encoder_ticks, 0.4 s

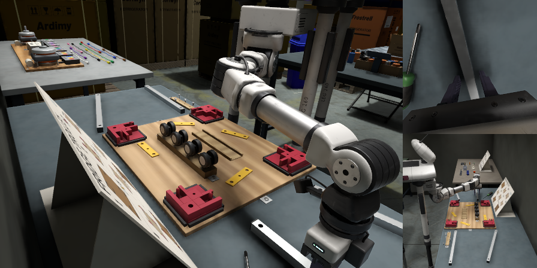R joints -12 94 -98 57 -82 86 -9, 754 427 5, 1 0 -100, -97 24 -1, 43. Torso joints 559. Base. Camera 1132 445 420, -71 -55 -45, -63 78 5
1915,3122,934,2693,1112,3022,1950,43,559,0,0,2048

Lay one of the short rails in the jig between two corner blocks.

1915,3122,934,2694,1112,3021,1951,3,559,0,0,2048
